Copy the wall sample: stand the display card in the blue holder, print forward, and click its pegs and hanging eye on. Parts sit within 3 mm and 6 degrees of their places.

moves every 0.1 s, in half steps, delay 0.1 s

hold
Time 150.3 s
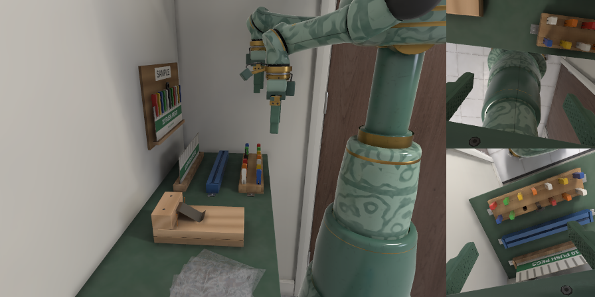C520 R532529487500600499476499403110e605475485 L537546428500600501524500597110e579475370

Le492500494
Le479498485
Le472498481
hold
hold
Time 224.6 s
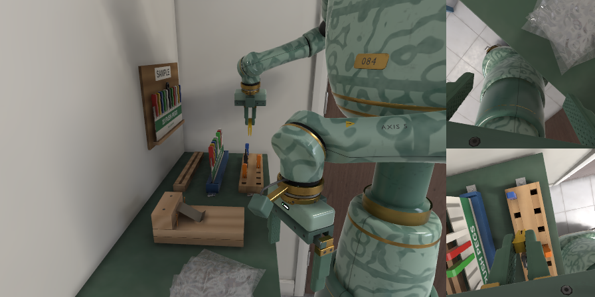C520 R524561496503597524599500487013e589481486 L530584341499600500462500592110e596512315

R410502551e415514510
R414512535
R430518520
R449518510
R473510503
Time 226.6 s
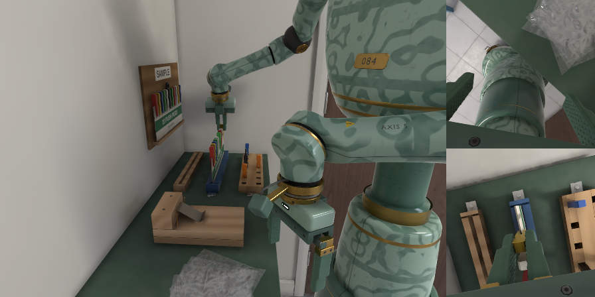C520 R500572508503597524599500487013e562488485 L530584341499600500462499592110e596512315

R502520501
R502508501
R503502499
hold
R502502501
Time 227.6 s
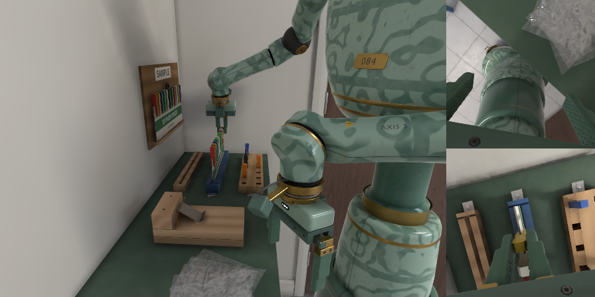C520 R500574508503597524599500487031e562488485 L530584341499600500462500592110e596512315

hold
R501494498
R500478500
R502458501
R513434501e530476522
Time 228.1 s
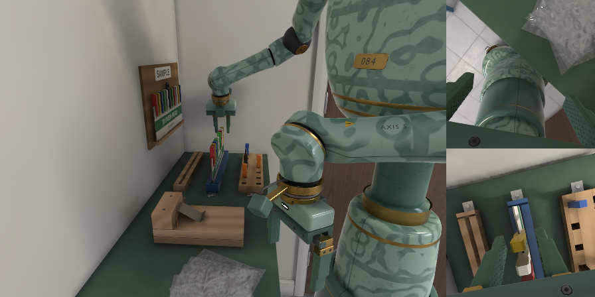C520 R500572508503597524599500487036e563488486 L530584341499600500462500592110e596512315

R527424502e546470524
R560462506e563476514
R588512510e574490496
R596546511
R584560509
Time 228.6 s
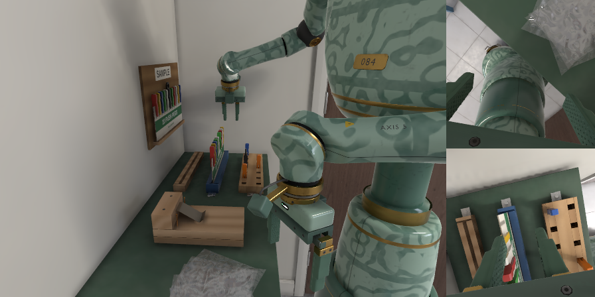C520 R514563510503597524599500487036e581482488 L530584341499600500462500592110e596512315

R560574506
R535584503
R515586501
R504582501
R500564500
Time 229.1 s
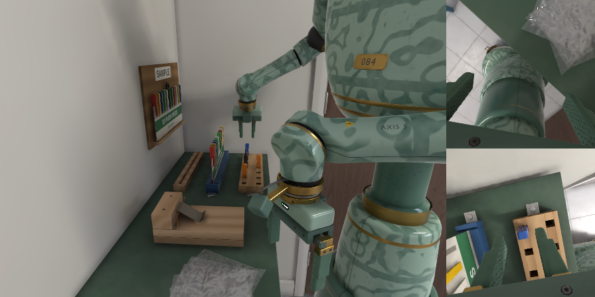C520 R525584511503597524599500487036e580490482 L530584341499600500462500592110e596512315

R499546497
R499524497
hold
hold
hold
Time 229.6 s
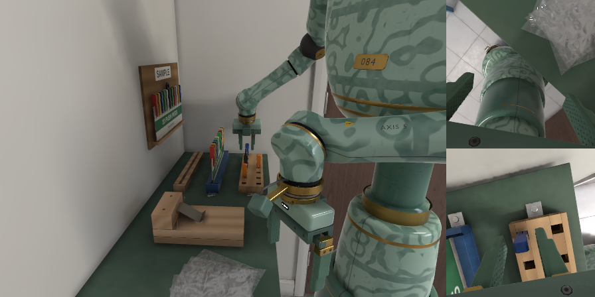C520 R525593511503597524599500487036e576493480 L530584341499600500462500592110e596512315

hold
R502500501500500500464
hold
hold
hold
R500496500e504504495
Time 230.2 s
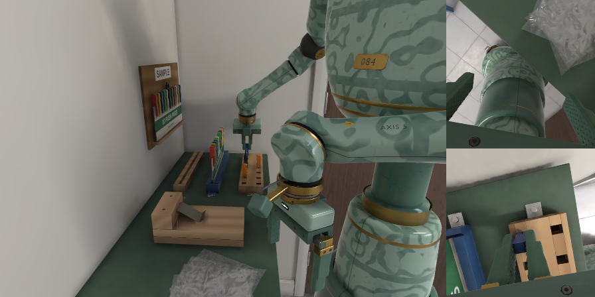C520 R525593511503597524599500487013e576493480 L530584341499600500462500592110e596512315

R500478500
R499456497
R501426498
R500404500
R496392500
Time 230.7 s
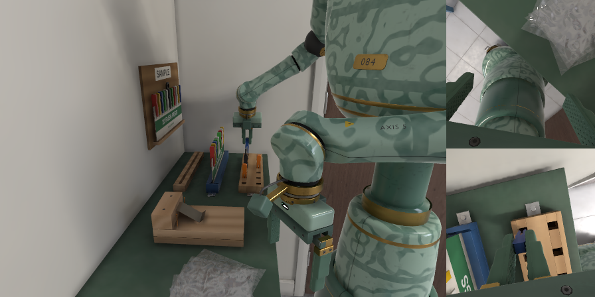C520 R525584511503597524599500487013e581489482 L530584341499600500462500592110e596512315

R487392501498500499500e523452530
R455416506
R424446514
R406480515
R409506514
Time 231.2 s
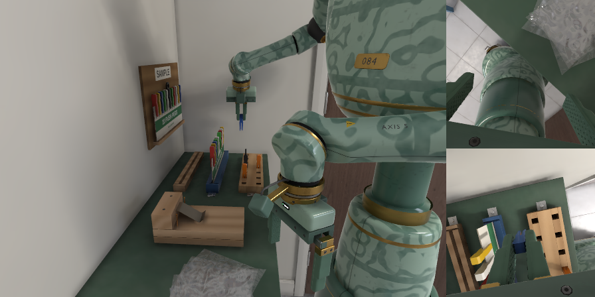C520 R514560513503597523599500487013e576480491 L530584341499600500462500592110e596512315

R429516511
R450516507
R476508501
R492502499
hold
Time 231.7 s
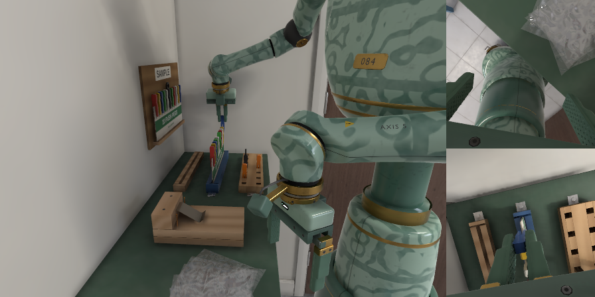C520 R500563515503597523599500487013e564482490 L530584341499600500462500592110e596512315

hold
R504508501
R504516501
R502524501
R503526499
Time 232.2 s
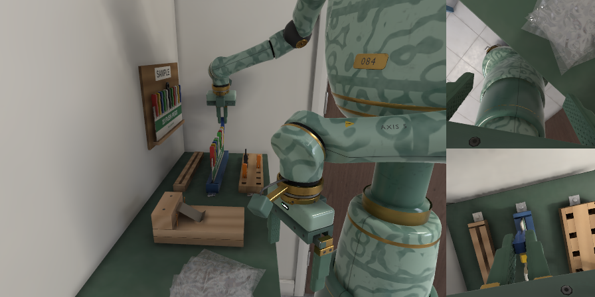C520 R500566515503597523599500487013e564483490 L530584341499600500462500592110e596512315

R503526499
R501522498
R501516498
R500506500500502500500
R502506501
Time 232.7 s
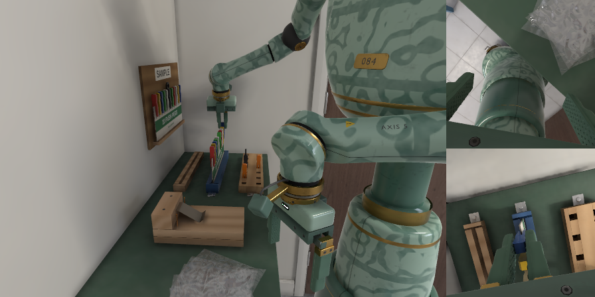C520 R500570515503597524599500487013e562485488 L530584341499600500462499592110e596512315

R502506501500500500500
hold
R502506501
R502516501
R502528501
R504530501
